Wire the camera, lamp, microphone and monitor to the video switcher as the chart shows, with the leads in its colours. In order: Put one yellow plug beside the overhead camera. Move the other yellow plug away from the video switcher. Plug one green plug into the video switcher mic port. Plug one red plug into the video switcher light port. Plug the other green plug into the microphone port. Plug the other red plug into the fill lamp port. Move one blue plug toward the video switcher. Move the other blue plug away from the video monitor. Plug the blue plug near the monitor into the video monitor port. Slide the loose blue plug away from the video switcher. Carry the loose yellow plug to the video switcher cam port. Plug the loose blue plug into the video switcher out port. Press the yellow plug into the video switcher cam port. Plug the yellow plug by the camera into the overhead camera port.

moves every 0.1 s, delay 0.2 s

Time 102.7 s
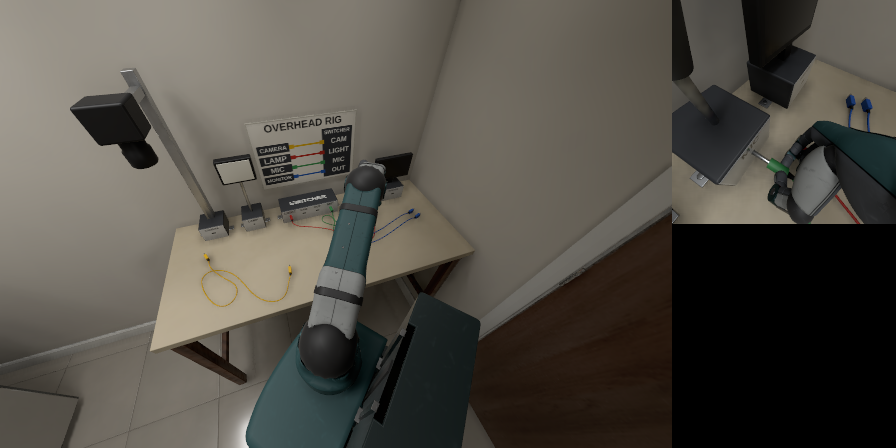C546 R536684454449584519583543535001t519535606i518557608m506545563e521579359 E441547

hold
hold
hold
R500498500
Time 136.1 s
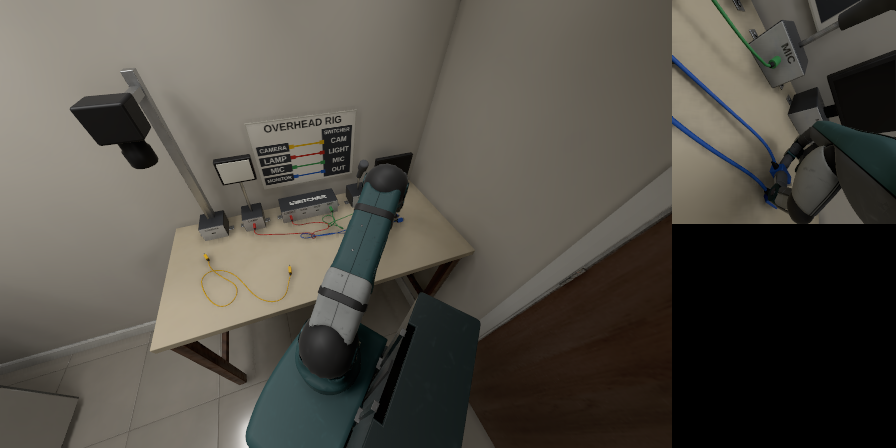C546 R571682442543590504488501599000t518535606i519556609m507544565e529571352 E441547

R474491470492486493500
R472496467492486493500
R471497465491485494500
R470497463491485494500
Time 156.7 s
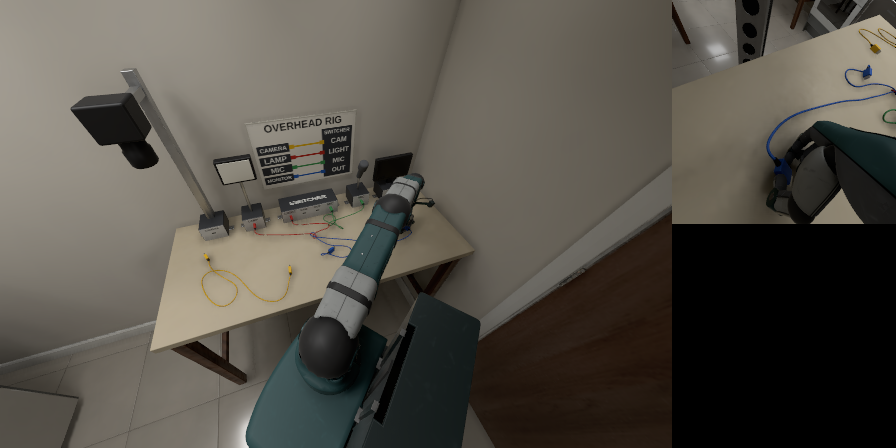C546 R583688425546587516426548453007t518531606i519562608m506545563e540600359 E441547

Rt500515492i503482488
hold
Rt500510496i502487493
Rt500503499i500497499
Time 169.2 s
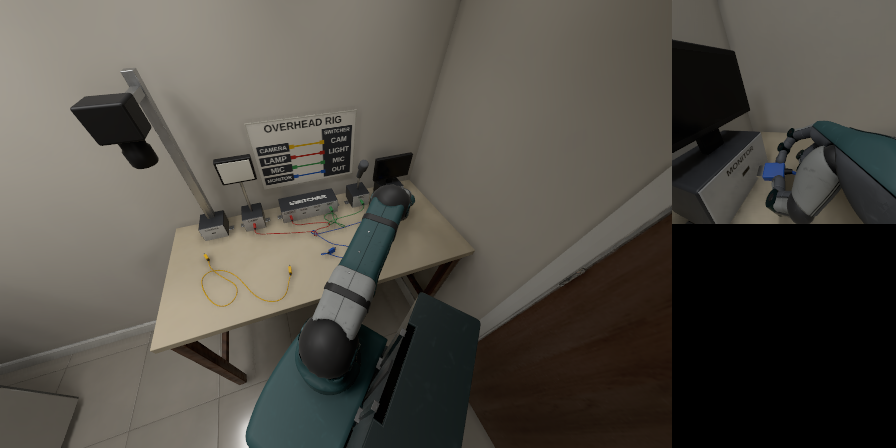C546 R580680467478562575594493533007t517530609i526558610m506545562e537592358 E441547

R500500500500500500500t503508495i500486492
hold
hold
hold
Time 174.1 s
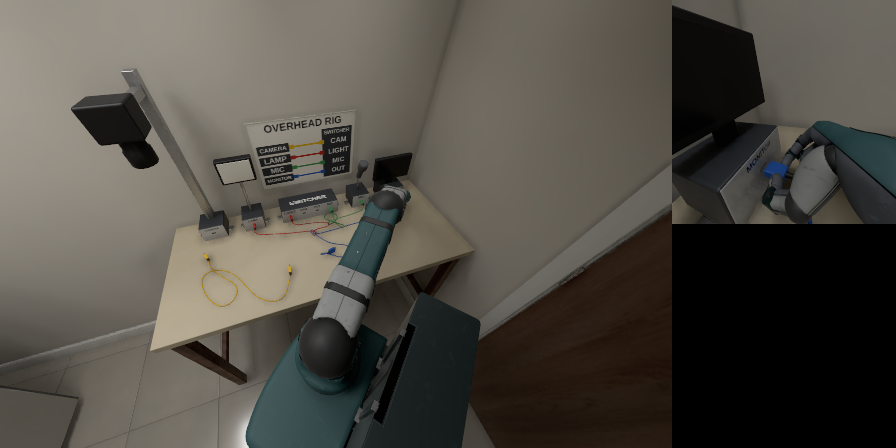C546 R576682475474566570593496538008t521529608i518558609m506545562e535598362 E441547

R497500511500499500500
R497501509
R498501506
hold
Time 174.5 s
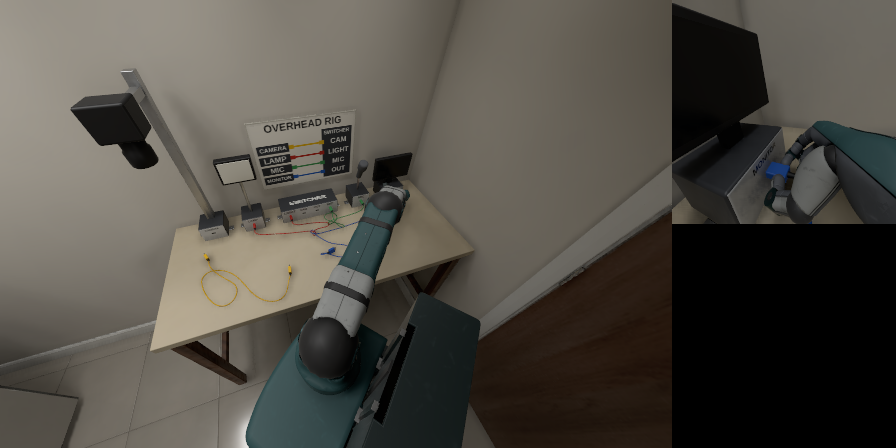C546 R576682477474566570592496538008t519530607i518559610m506545562e535600362 E441547

R500501504
R501501503
R501501502
R502501501500500500500
hold
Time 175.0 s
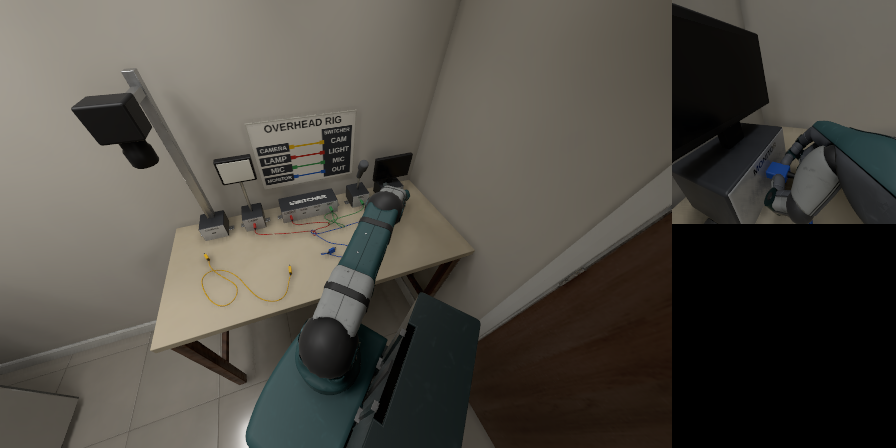C546 R576682477474566570592496538008t519530608i518559610m506545562e535599362 E441547

hold
R502502501
hold
hold
R500501501
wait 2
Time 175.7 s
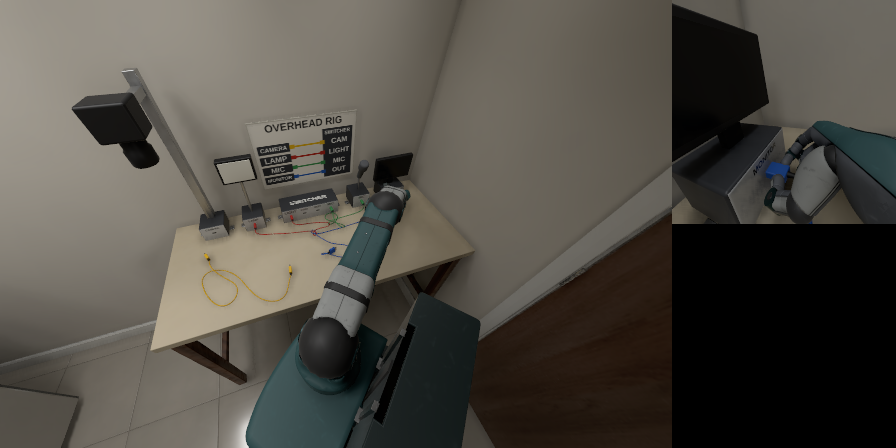C546 R576682476474566570592496538008t519530608i518559610m506545562e535599361 E441547

hold
R500500500
hold
hold
hold
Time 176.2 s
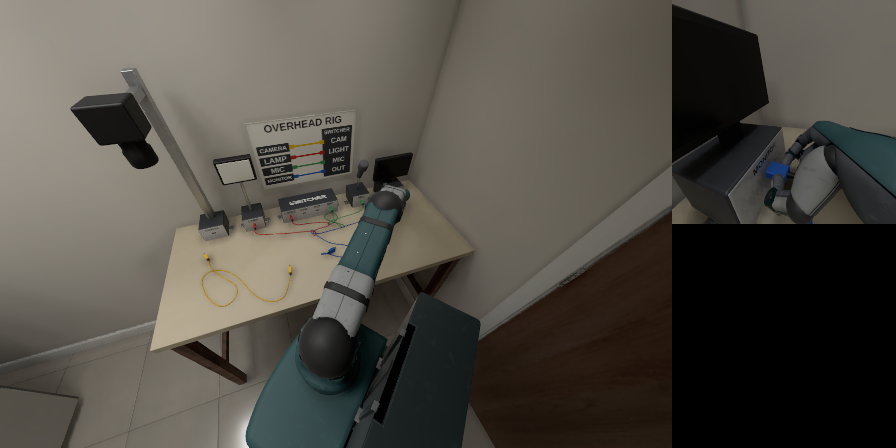C546 R576682476474566570592496538008t519530608i518559610m506545562e535599361 E441547

R502501500t500514493i503483490
R503501501t500504498i501494498
Rt500499500i500501500
R502500501t500496501i499504500
Rt500494500i499507499
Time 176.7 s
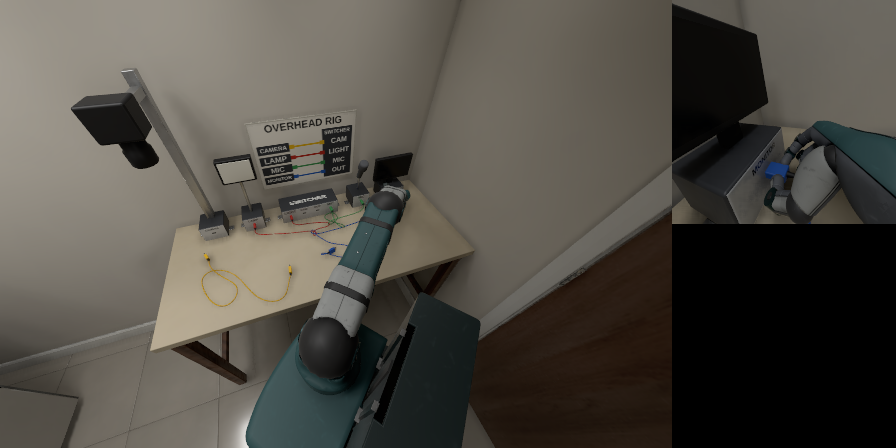C546 R576682476474566570592496538008t519529608i518559610m506545562e535599362 E441547

R502499498t499495499i499508498m500499505
R504491490499501500500t498497498i499504498m500499506
R506482482500502500500t498502498m500500506
R507473477500502500500t499505499i500499499m500500506
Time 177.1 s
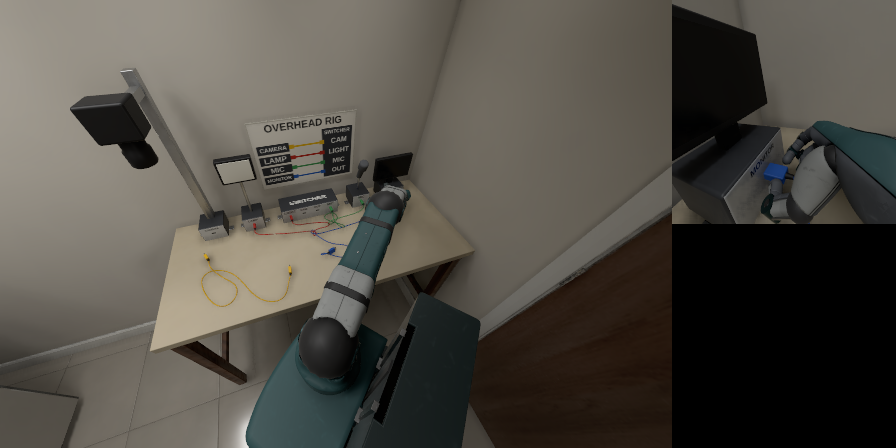C546 R577681474475567570593496537018t518523608i517567608m506544567e536597360 E441547

R507468475499502500500m500499505
R502465475498501498500i500499500m500499504
R495466475497498496500
R480476473493492490500
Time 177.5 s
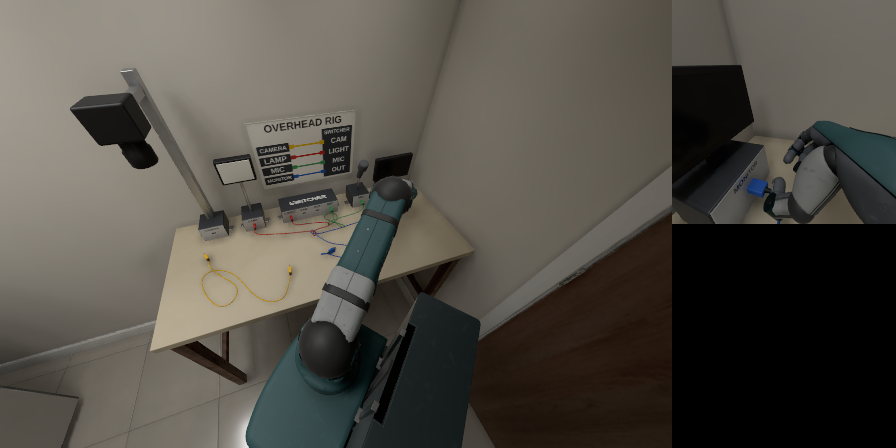C546 R580668464477567570594495535013t517528607i517566608m506544573e536580354 E441547

R465488471489486485500m500500501
R457494470487483483500
R456495470487481482500
R455495470487480482500
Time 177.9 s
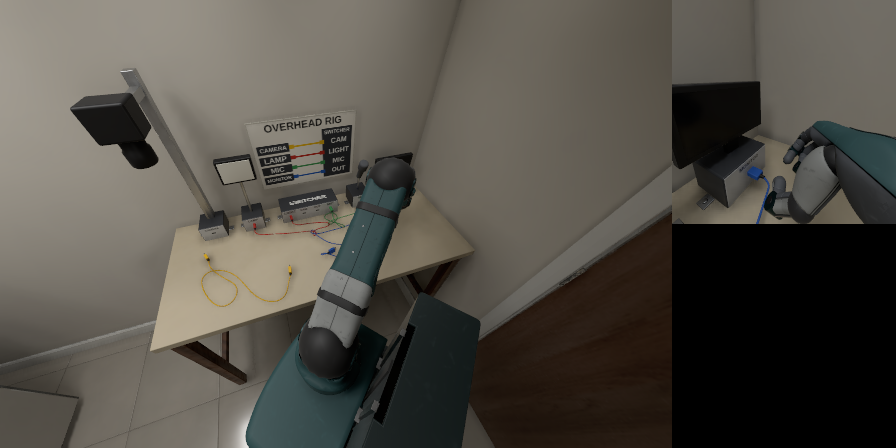C546 R569661451481580558584483551012t517528607i517566608m506543574e530565347 E441547

R455495470488480482500
R454496469488479482500
R454497469488479482500
R454501470489478482500
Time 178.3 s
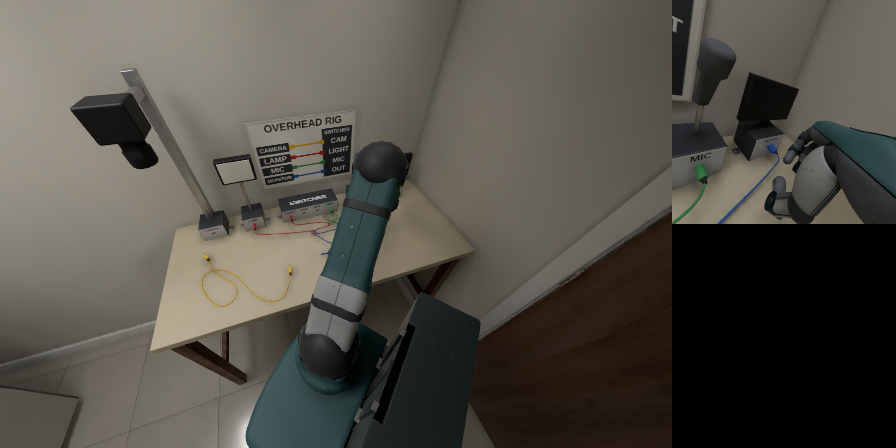C546 R551660436491592539559473576012t517528607i517566608m506543574e522553339 E441547

R454506470490478482500
R455512470491477482500
R456516470491477483500
R456519470491477483500
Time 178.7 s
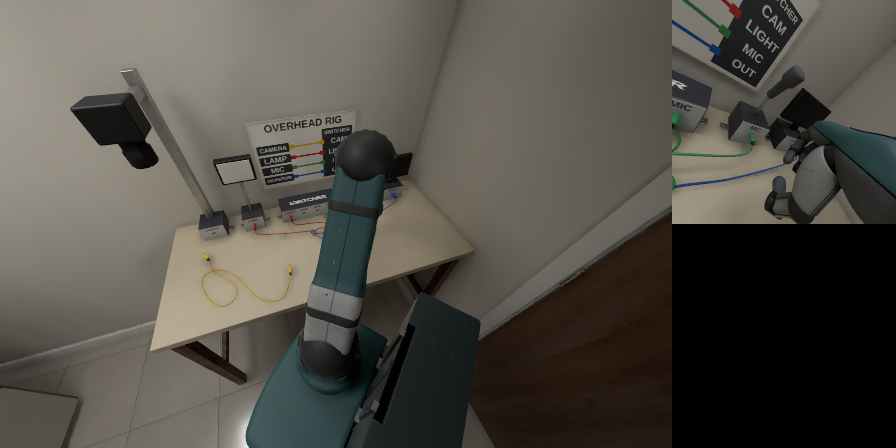C546 R534662422507596526524473593012t517528607i517566608m506543574e514546333 E441547

R456519469492476483500
R456519469493475483500
R456519469494474483500
R457519470495474483500
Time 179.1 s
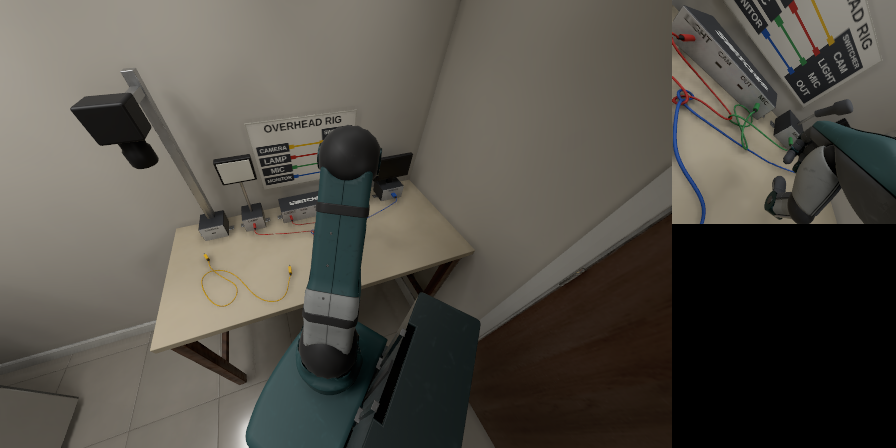C546 R515671407527594521479484596012t517528607i517566608m506543574e508545331 E441547

R460518471496475484500
R465516474497478486500
R472513479497482490500
R483508488498490494500
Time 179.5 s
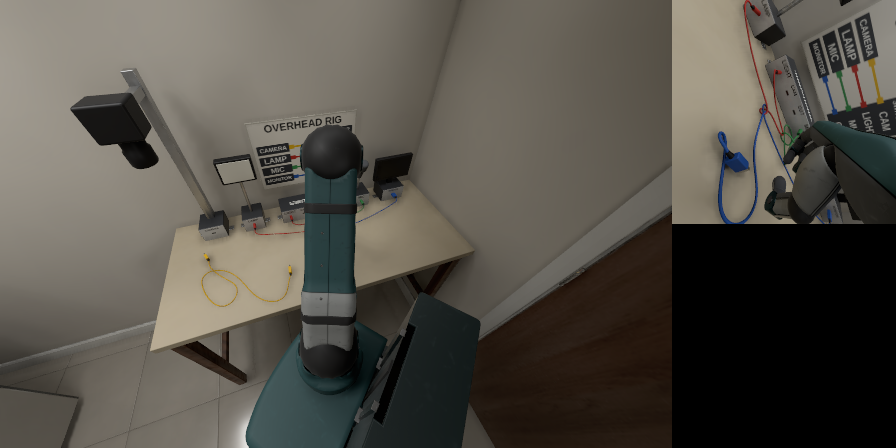C546 R502677396538588528448496585012t517528607i517566608m506543574e501545333 E441547

hold
hold
R498500500500500500500
hold
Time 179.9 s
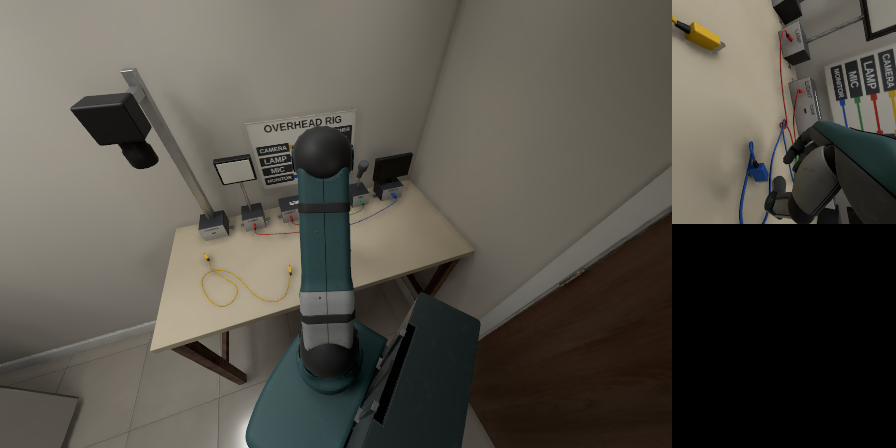C546 R498679393540587530440500580012t517528607i517566608m506543574e499546334 E441547

hold
R501508502
R501516503
R500518503
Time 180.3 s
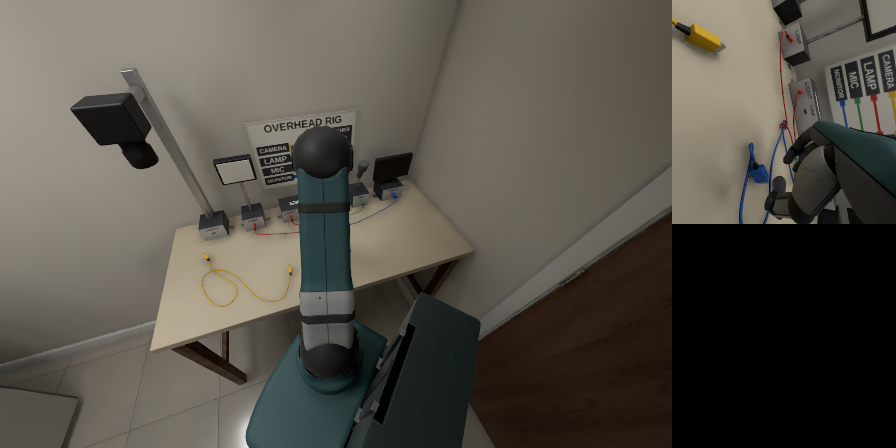C546 R498680393540586530440500580012t517528607i517566608m506543574e498547335 E441547

R500514502
R500512500
R500511500
R500508500
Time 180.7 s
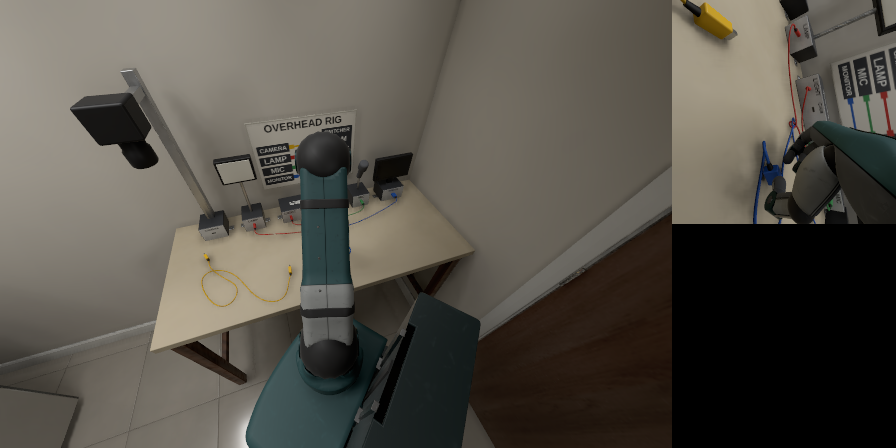C546 R498687394540586530440500580012t517528607i517566608m506543574e498552342 E441547

hold
hold
hold
Rt501505500i501495500
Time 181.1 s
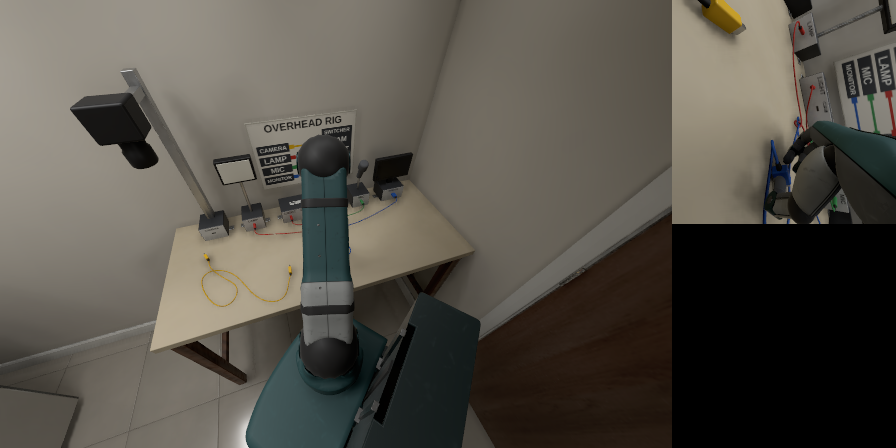C546 R498689394540586530440500580012t517528607i517566608m506543574e498554344 E441547

hold
Rt500504500i500495500
Ri501495500
Rt500501500i501495500
